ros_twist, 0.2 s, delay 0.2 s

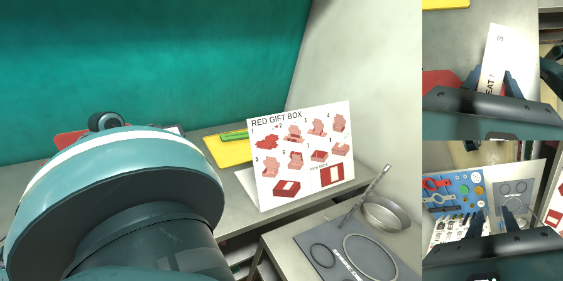R 399 -38 254, 9 0 -100, 0 100 0, 40. L 101 484 123, 42 -8 -91, -38 -92 -9, 49. Base. Head 63 35. Camera 69 78 518, 37 73 -58, 89 -45 0

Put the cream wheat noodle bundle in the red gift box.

right_twist: {linear: {x: 0.000, y: 0.000, z: 0.000}, angular: {x: 0.00, y: 0.00, z: 0.00}}
right_gripper: {position: 0.040}
left_twist: {linear: {x: -0.232, y: 0.047, z: -0.033}, angular: {x: -0.15, y: 0.01, z: 0.41}}
left_gripper: {position: 0.042}
cmd_vel: {linear: {x: 0.000, y: 0.000}, angular: {z: 0.00}}
head: {pan: 0.00, tilt: 0.00}
